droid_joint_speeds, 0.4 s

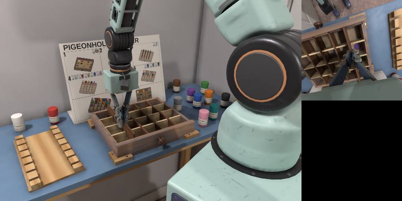R joints 9 39 -4 113 4 29 4, 469 -93 68, 0 0 -100, 33 94 0, 5. Torso joints 405. Camera -44 377 489, 57 -69 -44, -76 -65 2

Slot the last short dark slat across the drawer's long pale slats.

[0.01, 0.13, 0.01, -0.02, 0.01, -0.11, -0.01, 1.00, 0.000]
